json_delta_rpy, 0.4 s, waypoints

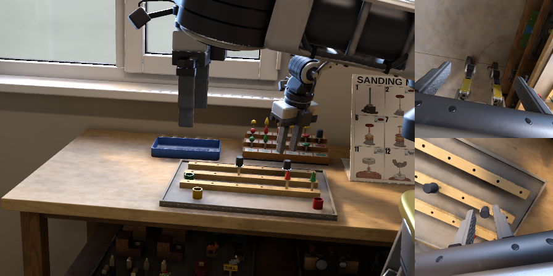R 252 -464 107, 13 -16 -98, -77 -64 0, 30. L 399 64 314, 0 0 -100, 0 -100 0, 110. Base. Camera 259 846 502, 14 -95 -28, -99 -16 4

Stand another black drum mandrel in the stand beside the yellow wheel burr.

{"right": {"position": {"x": -3.6, "y": 6.8, "z": -10.1}, "rotation": {"roll": 0.3, "pitch": 0.0, "yaw": 0.3}}, "left": {"position": {"x": 0.1, "y": -0.1, "z": 0.0}}, "base": {"forward": 0.1, "left": 0.0, "turn_left": 0.0}}
